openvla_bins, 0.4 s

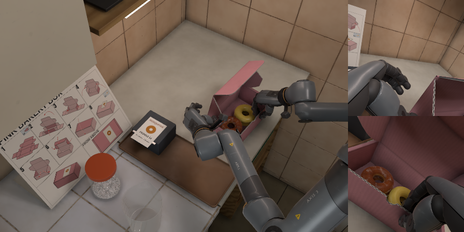R 320 -4 1336, -5 61 79, -76 -53 37, 0, tips 16 39 122, 24 53 123, 6 53 124, -13 42 57. L 108 -9 1224, 47 -17 87, 81 48 -34, 46, tips 15 -15 123, 26 -77 125, 6 -77 125, -13 -41 66. Base. Camera 1995, 1 -63 -78

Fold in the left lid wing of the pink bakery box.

128 128 128 128 128 128 0 128 128 128 128 128 128 128 128 128 128 128 128 141 116 137 135 142 125 113 128 118 128 127 132 128 128 133 127 128 128 128 128 128 128
